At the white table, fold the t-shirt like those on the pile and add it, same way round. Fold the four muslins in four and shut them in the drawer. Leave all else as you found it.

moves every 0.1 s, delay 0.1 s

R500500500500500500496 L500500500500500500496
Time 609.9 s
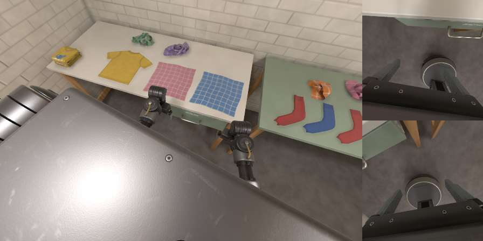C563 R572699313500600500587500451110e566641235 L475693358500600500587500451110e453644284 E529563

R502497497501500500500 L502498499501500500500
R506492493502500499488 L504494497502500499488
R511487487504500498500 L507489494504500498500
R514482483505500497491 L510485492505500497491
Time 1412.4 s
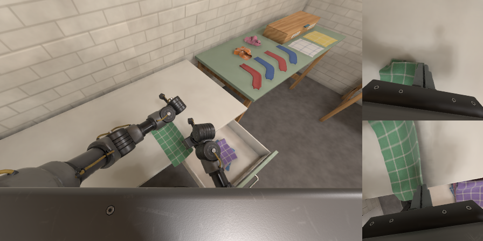C557 R515678326475596515581512558002e553644247 L477678378459583537581514557002e446622303 E500557

R512514510498500497500 L511514509499500500500
R511513509498500498500 L510513509
R508511507498500499500 L509511508499500500500
R505508505e502499508 L507508505
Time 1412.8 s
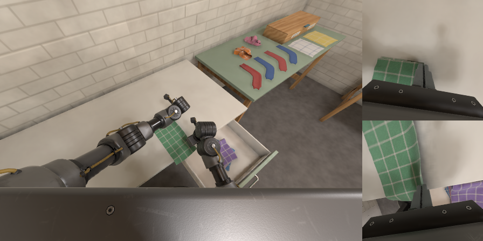C557 R519684330479597512581511557002e552644250 L482684382459584536581515557002e457618305 E500557

R503504503e503499506
R502501501500500499500e502500502
Re501500500
hold
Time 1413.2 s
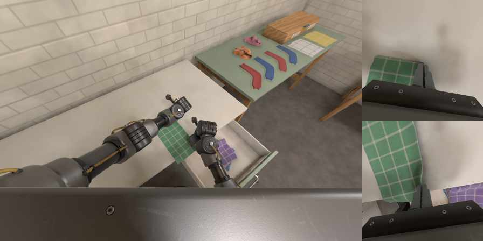C557 R521686332480597511581510557002e553644252 L484686384459584535581515557002e461616306 E500557

R500501500
hold
L501500501
R502501501 L502500501500500501500
R503500502500499500512 L503500502500500501512
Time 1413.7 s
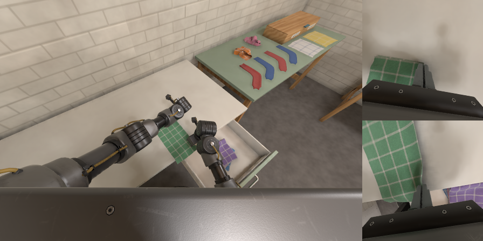C557 R521686332480597511581510557002e553644252 L484686384459584535581515557002e463615306 E500557

R503500502500499499500 L502500502501500500500
R502500502 L502499501
R502500501501500498500 L502499501501500499500
R502501501502500498500 L503500502501500499500
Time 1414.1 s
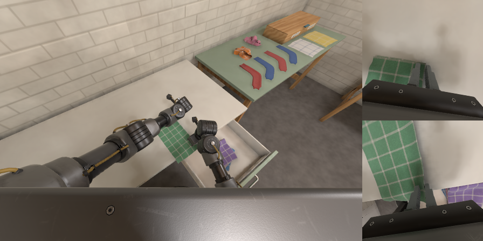C557 R522686332480597511581510558014e554644253 L485686384459584536581515557014e463615306 E500557

R504505502503500497500 L504502502502500498500
R506507504504500496500 L507504504504500497500
R510506507505500494500 L509504507505500496500
R512503509506500493500 L512502508505500495500
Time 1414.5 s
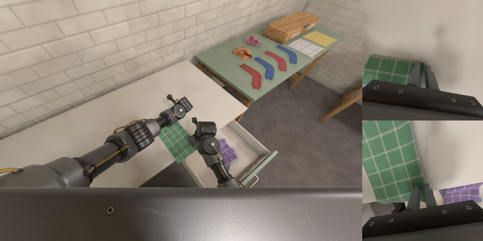C557 R524688334486598516581502558014e559644254 L487687386462583539581510558014e465614306 E500557

R512499509506500493500 L512500508505500495500
R510493506505500495500 L511495506504500496500
R507488503503500497500 L507489504
R503481500502499499500 L502482499501502500500
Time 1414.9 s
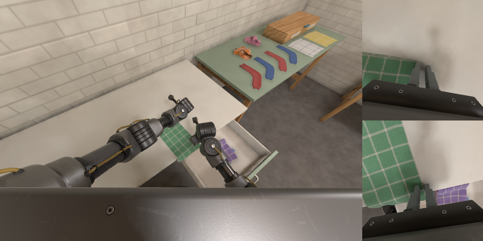C557 R529687336494597523581491558014e569644257 L492686389467583544581502558014e466613306 E500557

R500474497503497500500e514499506 L496474494500504502500
R498472496505495501503e515499504 L492473490499505503503
R498475496505495502500 L491475489499506504500
R498479496504495502505 L491479489499506504505
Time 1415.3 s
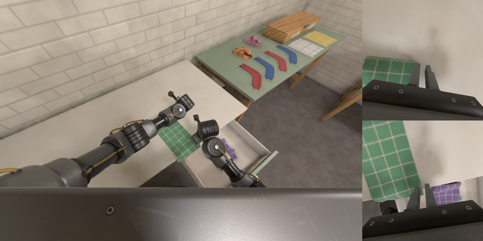C557 R529678336493596528579488561014e574644259 L491677387467583546584503554014e458617305 E500557

R498480496505495502500 L491481489498506504500
R497480496505495501500 L491481489498506504500
R497480496505495501500 L491481489499505505500
R498484497504496501500 L493484492499504504500
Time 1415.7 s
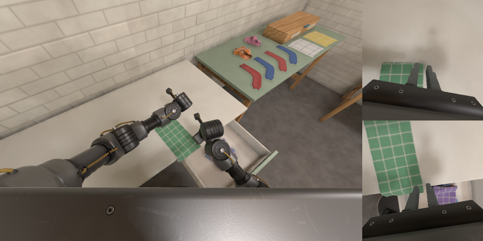C557 R528668334488593534574485566019e578644258 L487668382467581548589510545019e445620305 E500557

R499492498 L496492497
R500498500
hold
hold
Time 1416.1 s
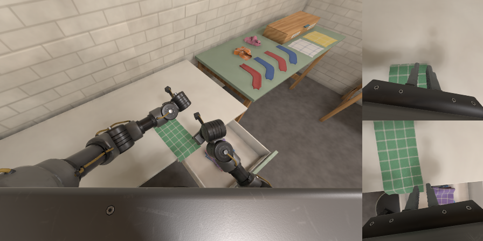C557 R528665333487592536572484567019e579644258 L485665380466581548589513543019e444620305 E500557

hold
B499500503
B498500507
B497500513
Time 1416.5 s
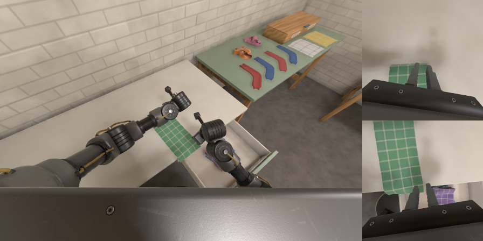C557 R528665333487592536572484567019e578644258 L485665380466581548589513543019e444620305 E500557

B496500519
B494500525
L499500499 B492500529
B491500534
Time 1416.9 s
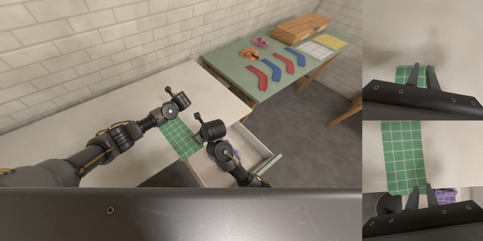C557 R528665333487592536572484567019e578644258 L485665380466581548589513543019e443620304 E500557

R499499499 B490500539
B489500545
L499500500 B488499549
B487499553
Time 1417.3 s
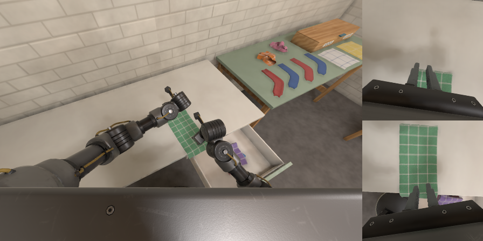C557 R527665333487592536572484567019e578644259 L485665380466581548589513543019e442620303 E500557

B486499556
L500499499 B484499561
R500500500500499501500 B483499565
B483499569
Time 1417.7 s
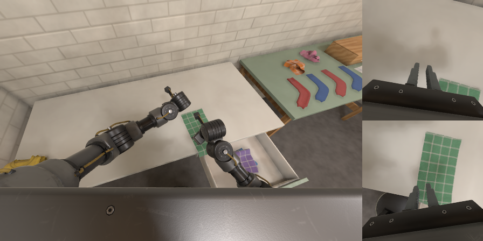C557 R527665333487592536572484567019e579644258 L485665380466581548589513543019e444620305 E500557

R499500499500500500500 B482499572
L499500500 B481499574
B481498576
B480498580
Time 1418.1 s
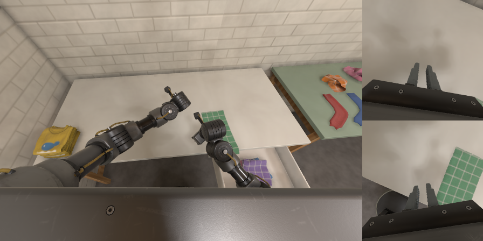C557 R527665333486592536572485568019e577644259 L485665380466581548589513543019e441620302 E500557

B479498582
B479498581
B479498583
B479498585
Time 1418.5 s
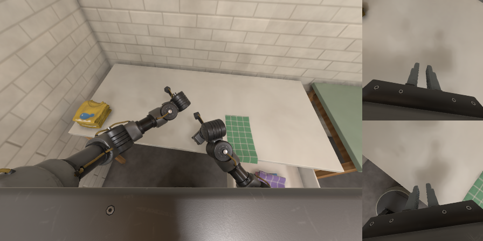C557 R527665334486592536572484568019e578644258 L485665380466581548589512543019e444620305 E500557

B479498585
B478498586
B478498585
B478498585
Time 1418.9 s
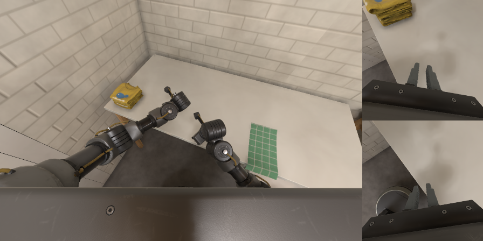C557 R527665333486592536572485568019e578644258 L485665380466581548589513543019e443620305 E500557

B479498584
B479498584
R500500500 B479498583
B480498580
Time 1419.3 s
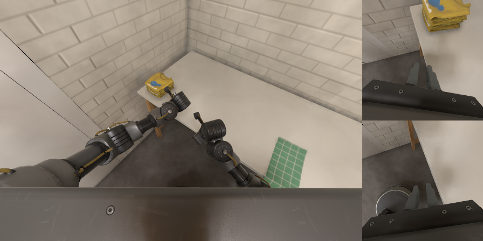C557 R527665333486592536572485568019e577644259 L485665380466581548589513543019e441620302 E500557

B480498578
B481498576
B481498574
B482498571
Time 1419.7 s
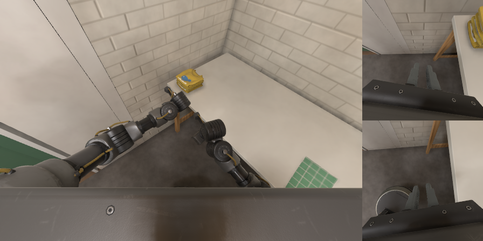C557 R527665334486592536572484568019e577644259 L485665380466581548589512543019e441620302 E500557

B483498567
B484498563
R501500500 B485498561
B486498556
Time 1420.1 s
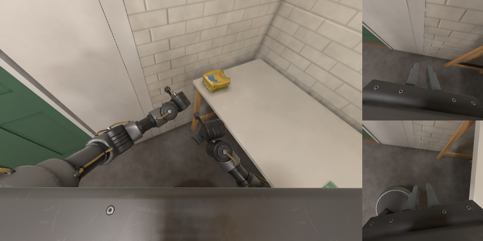C557 R527665333486592536572484568019e577644259 L485665380466581548589512543019e442620303 E500557

R501500500 L501500500 B487498551
B488499547
B490499542
B491499539
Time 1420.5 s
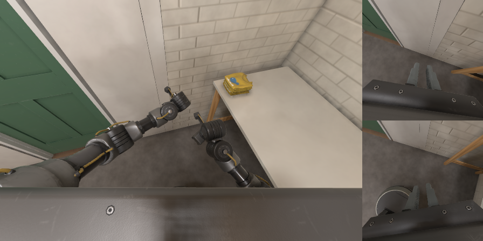C557 R527665334486592536572484568019e577644259 L485665380466581548589512543019e443620304 E500557

B492499535
L501500500 B493499530
B494499525
R501500500 B495499519
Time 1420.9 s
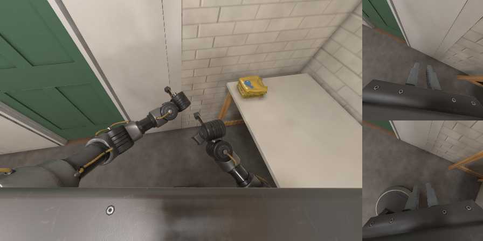C557 R527665334486592536572484568019e578644258 L485665380466581548589512543019e444620305 E500557

B497499514
R501500500 L501500501 B499499508
L501500501 B498499505
B493499502
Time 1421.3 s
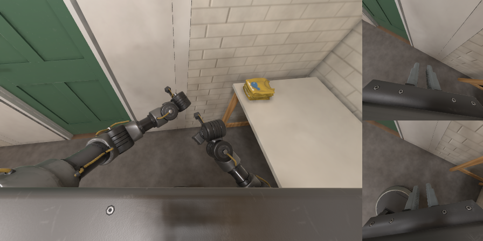C557 R528665334486592536572484568019e578644258 L485665380466581548589512543019e444620305 E500557

B483499500
B472499497
B461499493
B452500490
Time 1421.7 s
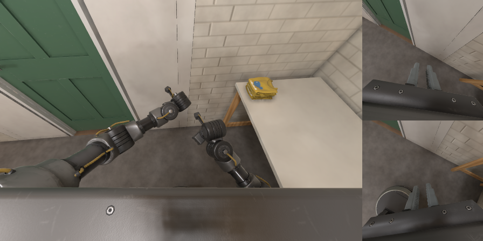C557 R528665333486592536572485568019e578644256 L485665379466581547589513543019e444619304 E500557

B446501489
B440501490
B436501493
B433501494
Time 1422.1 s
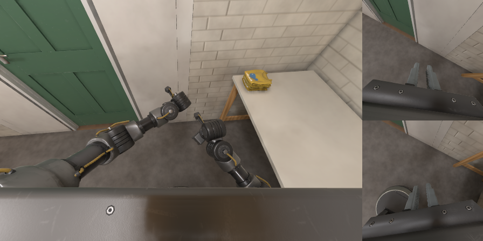C557 R527665333486592536572485568019e577644253 L485665380466581548589513543019e444620301 E500557

B433502494
B435502495
R501500500 B439502497
B443502499
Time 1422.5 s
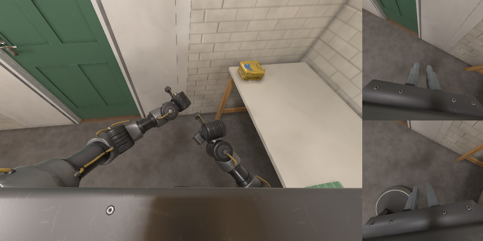C557 R527665334486592536572484568019e578644255 L485664380466581548589512543019e444620303 E500557

B451502500
B459502501
B468502502
B478501503
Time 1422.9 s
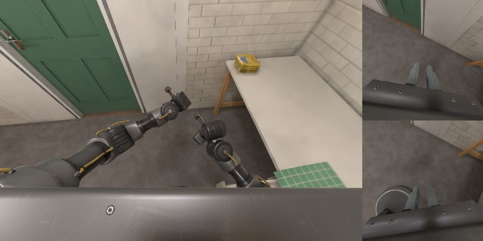C557 R528664334486592536572484567019e578644259 L485664381466581548589512543019e444620306 E500557

B490501504
B498501501
B501501493
B501501484
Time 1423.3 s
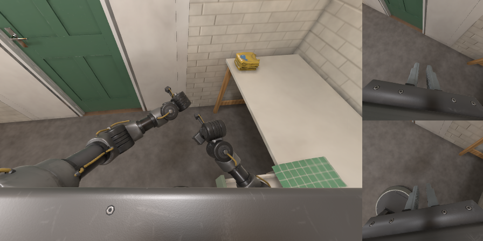C557 R528665334486592536572484568019e578644258 L485664380466581548589512543019e444620306 E500557

B500501476
L502498498 B499501470
L502499499 B500501463
R500500500 B500501457
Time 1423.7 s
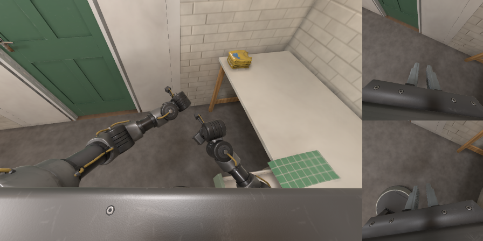C557 R528665334486592536572484568019e578644257 L486664380466581548589512543019e445620306 E500557

B500501451
R501500500 B500501446
L501499499 B500501440
B500501435
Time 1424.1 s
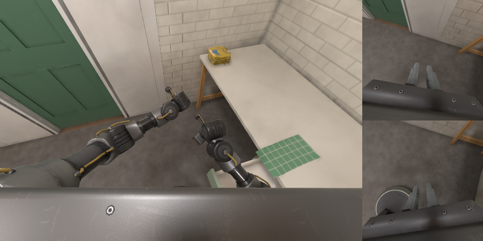C557 R528665333486592536572485568019e579644255 L486665380466581548589513543019e446619306 E500557

L501500500500501500500 B500501430
R501500500500501500500 B501501426
B501502424
B500502420
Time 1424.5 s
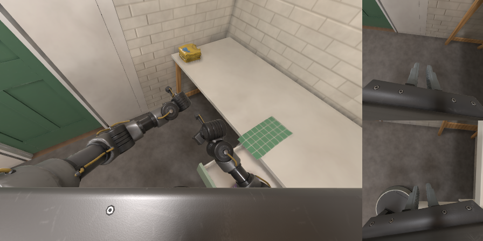C557 R528665333486592536573485567019e580644255 L486665380466581548590513542019e447620307 E500557

B500502419
B501502417
L500499499 B501502416
B500502415
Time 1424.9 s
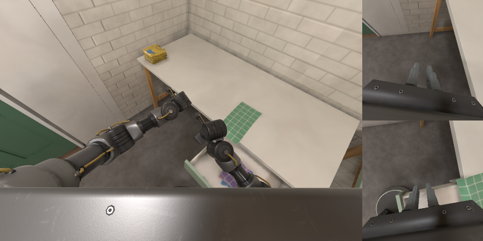C557 R528665333486592536573485567019e579644255 L486665380466581548590513542019e447620307 E500557

B501502415
B501502417
B501502418
B501502420
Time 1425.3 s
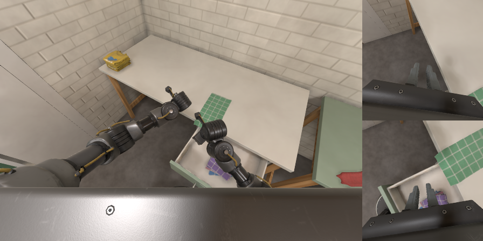C557 R528665333486592536573485567019e578644257 L486665380466581548590513542019e444620305 E500557

B501502425
B501502427
B502502431
B502502436
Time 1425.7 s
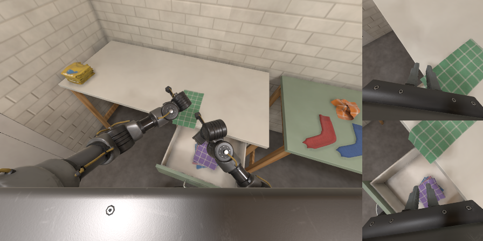C557 R528665333486592536573485567019e578644257 L486665380466581548590513542019e444620305 E500557

L499500500 B502502440
R499500500 B502502444
B502503451
B501503457
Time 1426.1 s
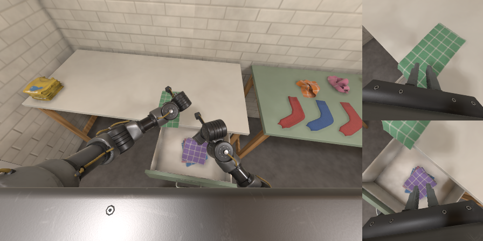C557 R528665333486592536573485567019e578644257 L486665380466581548590513542019e444620305 E500557

L499500500 B501503464
R499500500 B501503471
B502503478
L499500500 B501503485
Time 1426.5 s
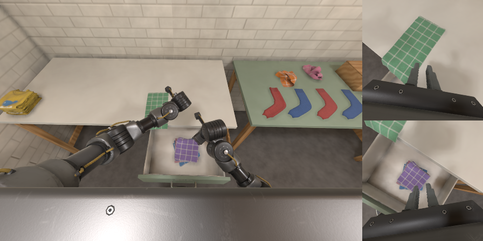C557 R528665333486592536573485567019e578644257 L486665380466581548590513542019e444620306 E500557

R499500501500499500500 L498500500500499500500 B501503491
L499500499
hold
hold
